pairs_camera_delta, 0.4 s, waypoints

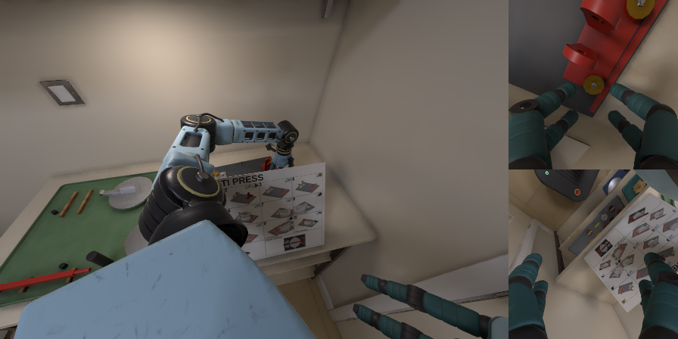R 196 195 203, -19 40 90, -82 -57 8, 112, tips 19 -66 131, 19 66 131, -19 66 131, -19 -66 131. L 117 22 766, 0 70 71, 72 -49 48, 37, tips 19 26 130, 19 -26 132, -19 -26 131, -19 27 131. Base. Head 60 46. Camera 1439, 0 -70 -72

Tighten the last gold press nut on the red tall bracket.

R: position x=+0 y=+0 z=+0 thumb thumb_x=+0 thumb_y=+0 thumb_z=+0 index index_x=+0 index_y=+0 index_z=+0 middle middle_x=+0 middle_y=+0 middle_z=+0 ring ring_x=+0 ring_y=+0 ring_z=+0 | L: position x=+5 y=-4 z=+4 rotation rx=+0.2 ry=-16.6 rz=-17.1 grip=-2 thumb thumb_x=+0 thumb_y=-1 thumb_z=+0 index index_x=+0 index_y=+2 index_z=-1 middle middle_x=+0 middle_y=+1 middle_z=+0 ring ring_x=+0 ring_y=-2 ring_z=+0 | base forward=+0 left=+0 turn_left=+0.0
